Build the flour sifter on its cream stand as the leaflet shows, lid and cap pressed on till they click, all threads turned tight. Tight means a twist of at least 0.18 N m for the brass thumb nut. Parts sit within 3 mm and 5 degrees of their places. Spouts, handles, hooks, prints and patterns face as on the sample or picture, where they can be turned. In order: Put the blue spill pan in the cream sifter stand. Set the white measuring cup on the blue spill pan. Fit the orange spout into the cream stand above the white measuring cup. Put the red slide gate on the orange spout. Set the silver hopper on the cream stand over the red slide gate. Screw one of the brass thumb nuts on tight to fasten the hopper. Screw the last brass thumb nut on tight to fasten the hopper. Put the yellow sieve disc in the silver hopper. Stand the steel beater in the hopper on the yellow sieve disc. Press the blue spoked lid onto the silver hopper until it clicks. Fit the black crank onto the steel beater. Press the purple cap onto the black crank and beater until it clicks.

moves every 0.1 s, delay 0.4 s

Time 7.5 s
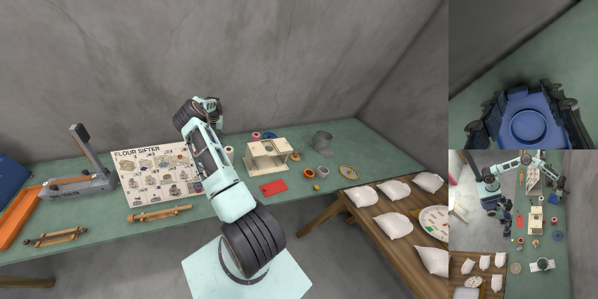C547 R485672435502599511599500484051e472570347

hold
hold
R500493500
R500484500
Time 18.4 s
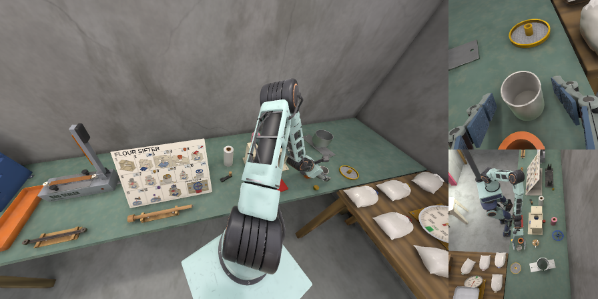C547 R634672368577560523529500404084e538553347

R500500500500500500460
R500500500500500500467
hold
hold
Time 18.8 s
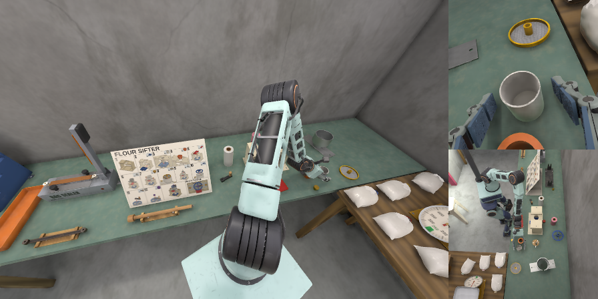C547 R634673368577560523529500404080e538553347

hold
hold
R500493500
R499485500500497500500
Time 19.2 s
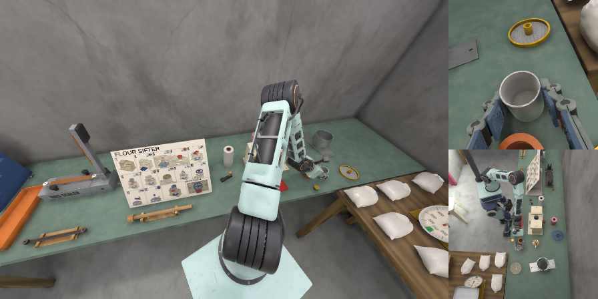C547 R634673368577560523529500404049e538553347

R496474501500489500500
R491468501500481500500
R478469502500473500500
R464477503500467500500
R451490504501464501500
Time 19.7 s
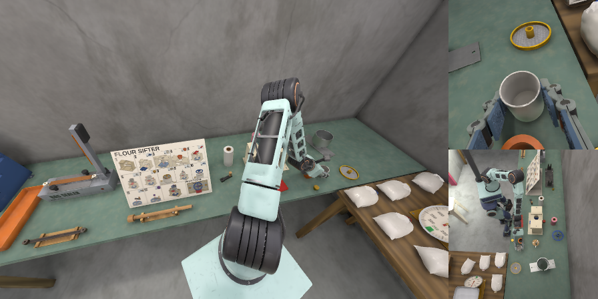C547 R634669367576560524530500405049e538550345

R440501504501463501500
R436506502500465501500
R434507500500465501500
R435505496500467501500
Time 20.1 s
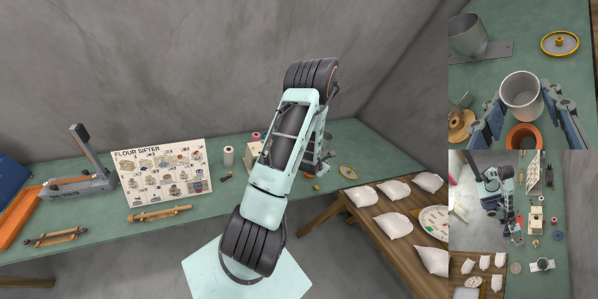C547 R625657368563560550563499422049e547534330

R436503494500470501500
R440501493500481501500
R446501494500491501500
R459501500
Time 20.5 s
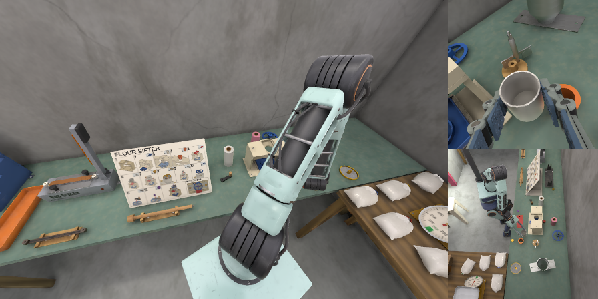C547 R599658369529560574593499464049e555532323

R472502507
R484503512
R492503512
R496501509
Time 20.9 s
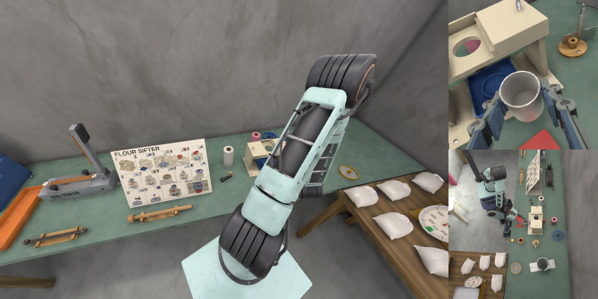C547 R573659367506560579600500492049e553531323

hold
hold
hold
R499501507
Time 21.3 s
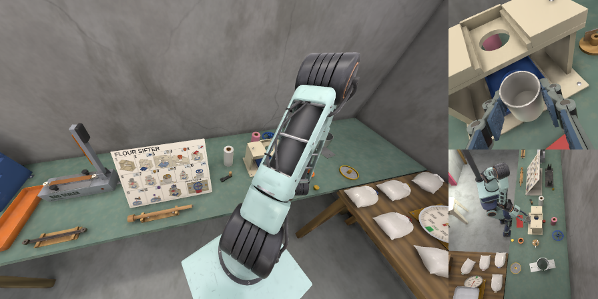C547 R565660371505560580600500493049e549531326

R497503515
R496505523
R495506527
R495509525
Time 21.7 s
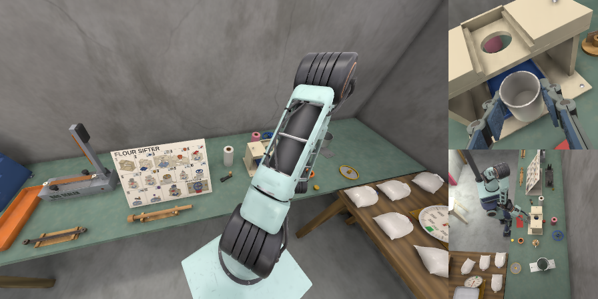C547 R565660372505560580600500493049e549531327

R495512523
R496514517
R498514512
R499513507
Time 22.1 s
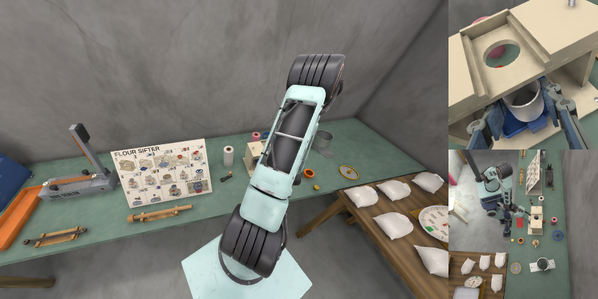C547 R563663382505560580600500493049e546533330

R499510502
R500505500
R500502500
hold
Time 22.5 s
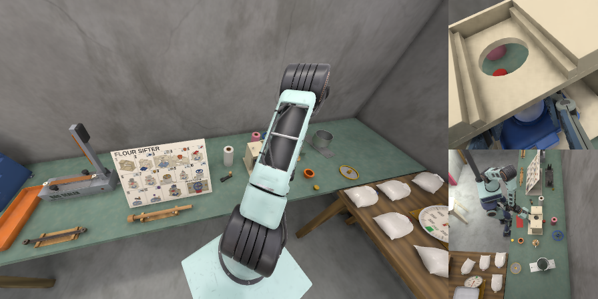C547 R561669389505560580600500493049e545539335

hold
R500501499500500500516
hold
hold
hold
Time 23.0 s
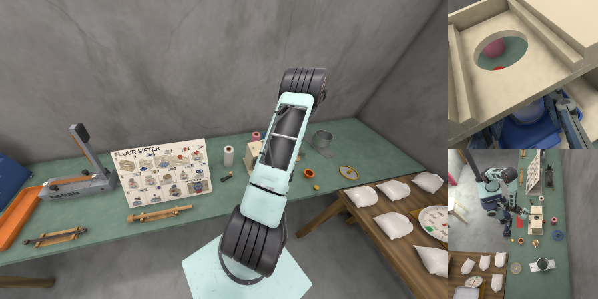C547 R561671389506560580600500493049e545541337

hold
hold
hold
hold
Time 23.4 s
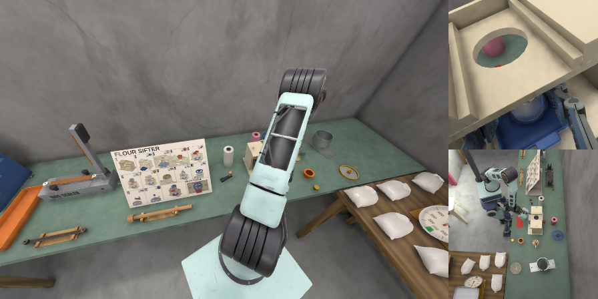C547 R561671389506560580600500493065e545542337

R500498494
R499495487
R500492478
R501490473498500500500
R503490474492501499500
R504492479484501498500
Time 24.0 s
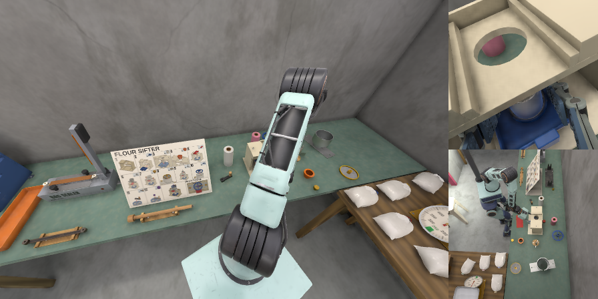C547 R561670387506560580600500493065e545541337

R505492480477501497500
R508490478473503497500
R508489477471503497500
R508489476471503497500
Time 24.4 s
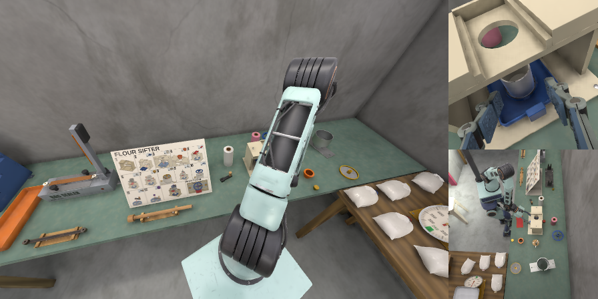C547 R562666377507566575600498492065e545535332

R510490480476503496500
R511491485480502496500
R508492488483502497500e522500485
R505492488486501498500
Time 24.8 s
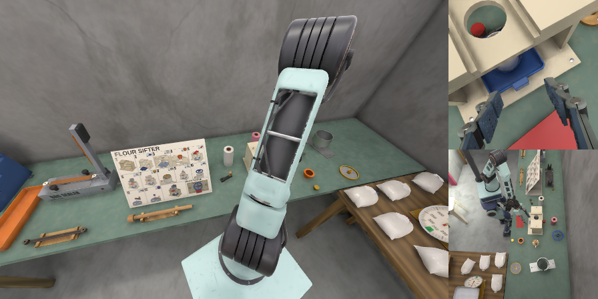C547 R565662367512590543599491492065e535518318

R502491488489501499500
R506488492494502500500
R509484498498504501500
R519484503499510502500
